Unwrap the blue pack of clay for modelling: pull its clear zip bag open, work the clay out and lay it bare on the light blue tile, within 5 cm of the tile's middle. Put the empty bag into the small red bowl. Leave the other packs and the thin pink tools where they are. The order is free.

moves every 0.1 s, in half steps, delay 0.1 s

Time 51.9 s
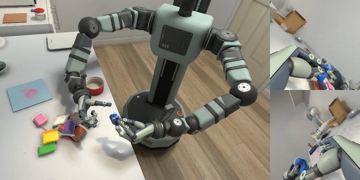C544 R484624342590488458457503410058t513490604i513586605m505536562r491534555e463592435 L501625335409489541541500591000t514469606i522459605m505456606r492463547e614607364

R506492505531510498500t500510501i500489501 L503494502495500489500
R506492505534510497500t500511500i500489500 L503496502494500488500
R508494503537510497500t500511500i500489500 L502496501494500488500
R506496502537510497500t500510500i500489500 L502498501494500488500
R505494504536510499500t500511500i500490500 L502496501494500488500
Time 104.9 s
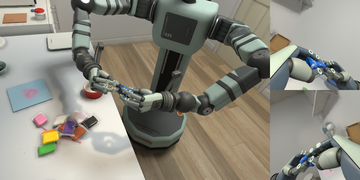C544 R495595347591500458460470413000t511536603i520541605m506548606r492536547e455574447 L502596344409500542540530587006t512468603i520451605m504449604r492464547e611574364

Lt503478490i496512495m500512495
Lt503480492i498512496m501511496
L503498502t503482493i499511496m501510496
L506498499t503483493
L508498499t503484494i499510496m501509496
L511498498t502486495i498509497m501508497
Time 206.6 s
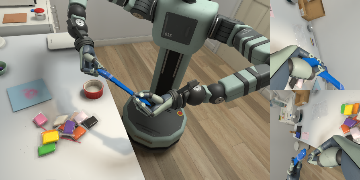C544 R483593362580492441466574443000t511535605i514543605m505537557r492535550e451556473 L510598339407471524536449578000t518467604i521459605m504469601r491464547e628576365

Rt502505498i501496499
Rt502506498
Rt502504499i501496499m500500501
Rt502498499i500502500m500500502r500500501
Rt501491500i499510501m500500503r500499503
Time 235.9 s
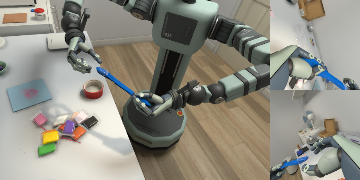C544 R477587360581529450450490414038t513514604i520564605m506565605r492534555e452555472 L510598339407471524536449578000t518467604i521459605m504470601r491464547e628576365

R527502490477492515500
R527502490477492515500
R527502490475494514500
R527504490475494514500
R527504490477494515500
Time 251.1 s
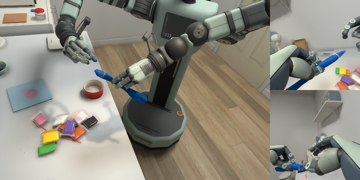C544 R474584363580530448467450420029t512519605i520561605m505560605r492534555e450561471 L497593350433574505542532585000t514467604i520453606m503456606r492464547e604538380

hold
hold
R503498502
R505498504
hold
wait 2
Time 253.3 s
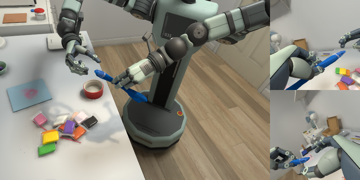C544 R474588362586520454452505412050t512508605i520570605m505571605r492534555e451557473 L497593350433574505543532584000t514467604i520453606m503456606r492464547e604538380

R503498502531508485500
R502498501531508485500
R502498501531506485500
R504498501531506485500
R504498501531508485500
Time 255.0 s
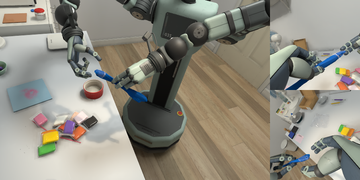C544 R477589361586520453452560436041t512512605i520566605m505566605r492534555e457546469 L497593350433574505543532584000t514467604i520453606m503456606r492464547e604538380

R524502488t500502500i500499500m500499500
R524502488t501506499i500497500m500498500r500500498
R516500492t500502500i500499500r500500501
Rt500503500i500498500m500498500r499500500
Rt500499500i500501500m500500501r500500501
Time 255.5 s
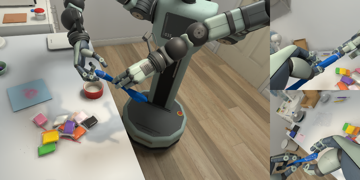C544 R481590357586520453452560436033t513517604i520562605m505563605r492534555e458546466 L497593350433574505542532585000t514467604i520453606m503456606r492464547e604538380

hold
R500498503i500501500
R492504504m500500499
R485508507m500500499
R488506506
hold
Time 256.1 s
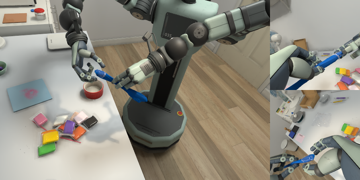C544 R479591358586520453451559436034t513516604i520563605m505563605r492534555e457547467 L497593350433574505543532584000t514467604i520453606m503456606r492464547e604538380

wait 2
Rt500503500i500496500m500497500
Rt500505500i500495500m500496500
Ri500495500m500496500
Rt500504500i500495500m500496500
Rt500504500i500495500m500496500
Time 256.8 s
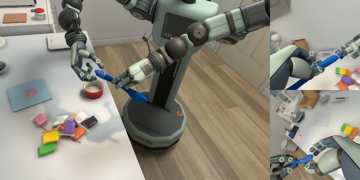C544 R479591358586520453452559436025t513520604i520558605m505559605r492534555e457547467 L497593350433574505542532585000t514467604i520453606m503456606r492464547e604538380

Rt500504500i500495500m500496500
Rt500504500i500495500m500496500
Rt500504500i500495500m500496500
Rt500504500i500495500m500496500
Rt500504500i500494500m500496500
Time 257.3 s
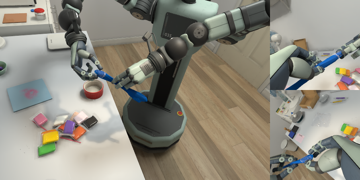C544 R479591358586520453452559436013t513526604i520550606m505553605r492534555e457547467 L497593350433574505542532585000t514467604i520453606m503456606r492464547e604538380

Rt500505500i500494500m500496500
Rt500505500i500493499m500495500
Rt500507499i499492498m500495500
Rt500508499i499492498m500495500
Rt500504499i499493498m500495500
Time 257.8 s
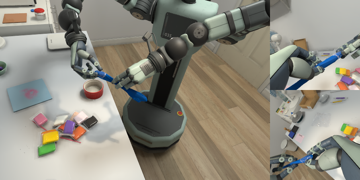C544 R478591358586520453452560436006t512527605i521545606m505547605r492534555e457547467 L497593350433574505542532585000t514467604i520453606m503456606r492464547e604538380

Ri499498499m500494499
Rm500493499
Rt501504499m500493499
Rt501509498i498497499m500497498
Rt501515496i498494498m499495496r500500498
Rt501520494i497492497m499493495
Rr500500497
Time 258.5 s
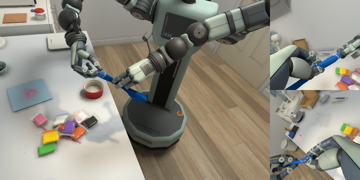C544 R478591358586520453452559436002t512529605i520543606m505544606r492534554e457547467 L497593350433574505542532585000t514467604i520453606m503456606r492464547e604538380

hold
Rr500500498
Rr500500498
Rr500500498
Rr500500498
Rr500500498
Rr500501498
R500498503r500501498
R495496506
R491494509r500501499
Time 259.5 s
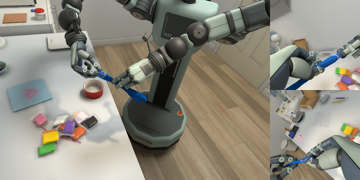C544 R478591359586520453452560436001t512530605i520543606m505544606r492535548e457547467 L497593350433574505543532584000t514467604i520453606m503456606r492464547e604538380

R490494507
R488494506r500501499
R487496508
R487496508
Ri499493498
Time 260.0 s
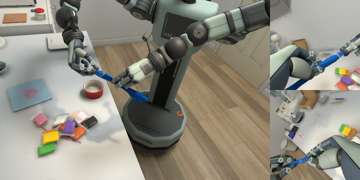C544 R476590360586520454452560436000t512532605i519542605m506543606r492536547e457547469 L496593350433574506543533584000t514467604i521453606m503456606r492464547e604538380

hold
hold
Rt501513495m499492496
hold
hold
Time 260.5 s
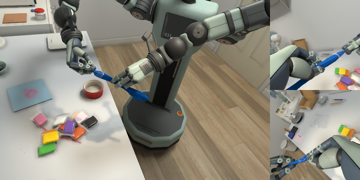C544 R474590361586520453452560436000t512536603i520539605m505540604r492536547e457547469 L496593350433574505543532584000t515467604i520453606m503456606r492464547e604538380

R496496505t501507497i499499499m500499499r500500501
R485494511t501494500i501510502m500511501r500499504
R483494513t500481501i502521501m501521502r500500506
Rt500478501i501524500m501523501r500498507
Ri500515499m500517500
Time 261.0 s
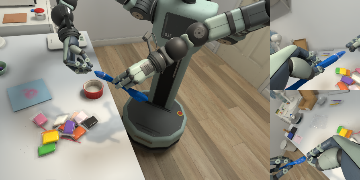C544 R472590362586520453452560436014t513526604i521551607m506554605r492535551e456547471 L497593350433574505542532584000t515467604i520453606m503456606r492464547e604538380

Ri499510499r500499503
hold
hold
hold
R504498501487496508500t500503500i500498500m500497500
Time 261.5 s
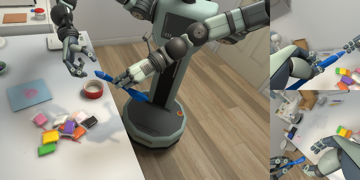C544 R472589362586520453452560436040t512513604i520565606m505566605r492534555e456547471 L497593350433574505542532585000t515467604i520453606m503456606r492464547e604538380

R506498499472494515500t500506500m500499500
R504498501468492517500t500502500
R504498501468492517500t500501500i500499500m500499500
R506498499468494517500t500499500m500498500
R507500500467494515500
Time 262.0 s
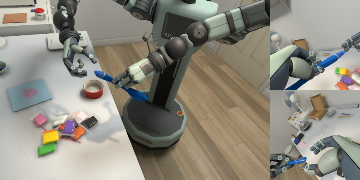C544 R472589362586520454449532420034t512517604i520563606m505564605r492534555e453552473 L497593350433574505543532584000t515467604i520453606m503456606r492464547e604538380

R507500500466492517500
R506498499467492518500
R506498499468492517500
R507498500467492515500
R506498499467494515500
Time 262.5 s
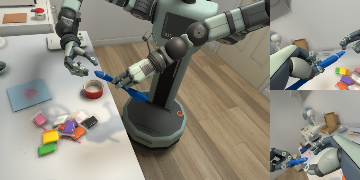C544 R473590361586520454454495412034t512516604i520563606m505563605r492534555e451558471 L497593350433574505542532585000t515467604i520453606m503456606r492464547e604538380

R506500499468494517500
R515502496468492517500
R524502490467492515500
R528504488466492517500
R528504488468494517500
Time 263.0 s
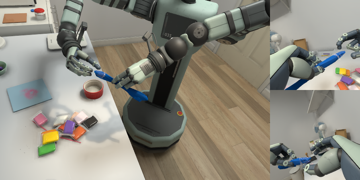C544 R477591359586520454462465414034t512516604i520563606m505563605r492534555e450565464 L497593350433574505542532585000t515467604i520453606m503456606r492464547e604538380

R528504488468494517500
R528504488467492515500
R525504489467492515500
R525504489469494515500
R517502493480496510500
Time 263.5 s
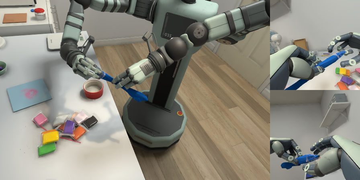C544 R483592355586520453475436427034t512516604i520563606m505563605r492534555e452573453 L497593350433574505542532585000t515467604i520453606m503456606r492464547e604538380

hold
hold
hold
R503498502t500503500i500496500m500497500
R505498504t500504500i500494500m500496500
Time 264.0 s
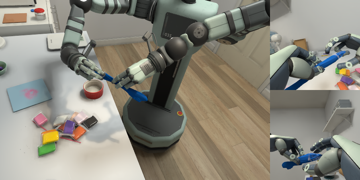C544 R484592355586520453477433429033t512517604i520562606m505562605r492534555e453574452 L497593350433574505543533584000t515467604i520453606m503456606r492464547e604538380

R505496504t500504500i500494500m500496500
R506496502t500504500i500495500m500496500
Rt500504500m500496500
Rt500502500m500499500
R503498502t500504499i500497499m500498499
Rt500501500i500499500m500499500
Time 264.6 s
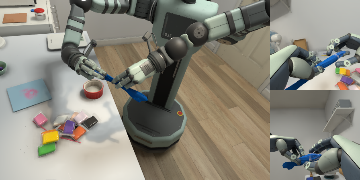C544 R485592355586520453477434429018t513524604i520553605m505555605r492534555e453574452 L497593350433574505542532585000t515467604i520453606m503456606r492464547e604538380

Rt500501500i500498500m500499500
Rt500499501m500500501
Rt500503500i500496500m500497500
Rt500505500i500495500m500496500
Rt500505500i500494500m500495500
Rt500505500i500494500m500496500
Rt500506499i500493499m500495500
Rt500507499i499492499m500495500
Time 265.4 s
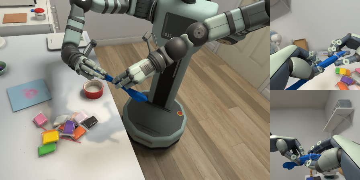C544 R485592355586520453477434429011t512526605i521549606m505550605r492534555e453574453 L497593350433574505542532585000t515467604i520453606m503456606r492464547e604538380

Rt500503499i499496499m500495500
Rm500495500
Ri499497498m500494499
Ri499499499m500494499
Ri500499499m500493499
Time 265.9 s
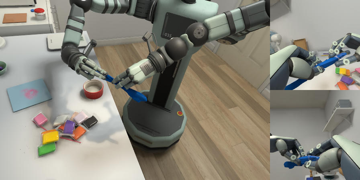C544 R485592355586520453477434429009t512522606i520544606m506544606r492534555e453574453 L497593350433574505543532584000t514467604i520453606m503456606r492464547e604538380

Ri500499499m500495499
Rt501511498i499493498m499497498r500500499
Rt501513497i499492497m499496497r500500497
hold
Ri498494498
Rr500500498
Rr500500498
hold
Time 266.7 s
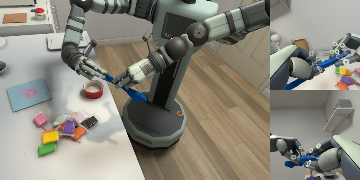C544 R485592355586520453477434429007t512523605i521543606m506543606r492534551e453574453 L497593350433574505543533584000t514467604i520454606m503456606r492464547e604538380

Rr500501498
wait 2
R500498503
R496496505
R495496506
R494496505
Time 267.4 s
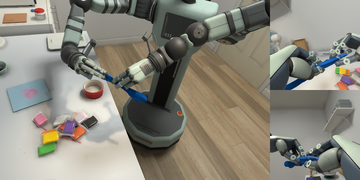C544 R484592356586520453477434429007t512524605i521542606m506543606r492535549e452574453 L496593350433574505543533584000t514467604i520454606m503456606r492464547e604538380

R494496505
R493496507
hold
hold
hold
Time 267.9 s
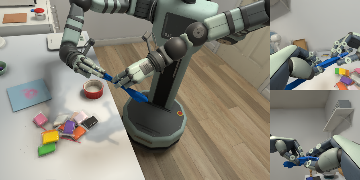C544 R483592357586520454477434429007t512524605i521543606m506544606r492535549e452574454 L496593350433574506543533584000t514467604i521454606m503456606r492464547e604538380

hold
R495496504
R492494504
R490492503
R490492503
R489492505
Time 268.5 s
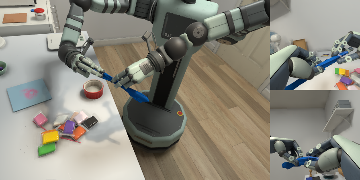C544 R482591357586520454477434429007t512524605i521542606m506544606r492535549e452574454 L496593350433574506543533584000t515466604i521453606m503456606r492464547e604538380

R489492505
hold
hold
Lt501475488
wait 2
R494496505
hold
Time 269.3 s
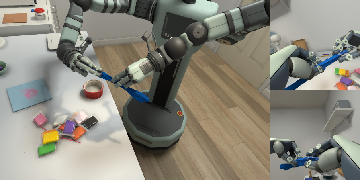C544 R480590357586520454477434429007t512524605i521542606m506544606r492535549e452574454 L496593350432574506543533584000t515466604i521453606m503456606r492464547e604538380

R491494506
R491494506
R491494506
hold
R494496505
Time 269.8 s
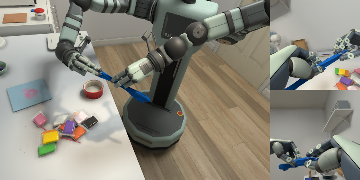C544 R479590357586520454477434429006t512524605i521542605m506544606r492535549e452574455 L496593350432574506543533584000t515466604i521453606m503456606r492464547e604538380

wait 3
R495496504
R494494505
R491494506
R490494507
R490494507
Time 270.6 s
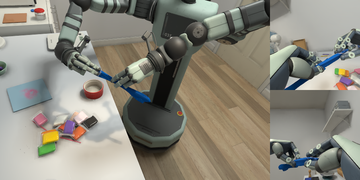C544 R479590358586520454477434429006t512524605i521541605m506544606r492535549e451574455 L496593351432573506543533584000t515466604i521453606m503456606r492464547e604538380

hold
R492496504
hold
hold
hold
